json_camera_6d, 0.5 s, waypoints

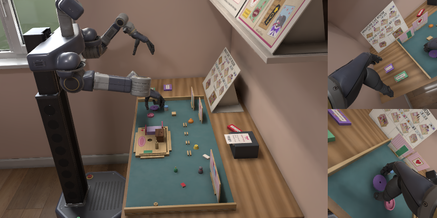R -58 -14 1779, 4 87 49, 96 -17 22, 66, tips 15 6 124, 24 87 126, 7 88 126, -10 40 66, -21 40 59. L -130 -354 1871, 4 87 49, -100 5 0, 96, tips 15 12 123, 21 -106 124, 4 -106 125, -13 -107 122, -28 -104 102. Base. Camera 1697, -4 -87 -49
{"right": {"position": [-0.058, -0.014, 1.779], "rotation": [-0.276, -0.461, 0.843, 0.960, -0.173, 0.220], "gripper": 0.066, "thumb": [0.015, 0.006, 0.124], "index": [0.024, 0.087, 0.126], "middle": [0.007, 0.088, 0.126], "ring": [-0.010, 0.040, 0.066], "little": [-0.021, 0.040, 0.059]}, "left": {"position": [-0.130, -0.354, 1.871], "rotation": [0.024, 0.490, -0.872, -0.999, 0.048, -0.001], "gripper": 0.096, "thumb": [0.015, 0.012, 0.123], "index": [0.021, -0.106, 0.124], "middle": [0.004, -0.106, 0.125], "ring": [-0.013, -0.107, 0.122], "little": [-0.028, -0.104, 0.102]}, "base": [0.000, 0.000, 0.000]}

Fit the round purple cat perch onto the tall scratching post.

{"right": {"position": [-0.058, -0.013, 1.780], "rotation": [-0.276, -0.461, 0.844, 0.960, -0.173, 0.219], "gripper": 0.057, "thumb": [0.015, 0.011, 0.124], "index": [0.024, 0.083, 0.126], "middle": [0.007, 0.083, 0.126], "ring": [-0.010, 0.041, 0.064], "little": [-0.022, 0.040, 0.059]}, "left": {"position": [-0.130, -0.354, 1.870], "rotation": [0.025, 0.490, -0.872, -0.999, 0.048, -0.001], "gripper": 0.096, "thumb": [0.015, 0.012, 0.123], "index": [0.021, -0.106, 0.124], "middle": [0.004, -0.106, 0.125], "ring": [-0.013, -0.107, 0.122], "little": [-0.028, -0.104, 0.102]}, "base": [0.000, 0.000, 0.000]}
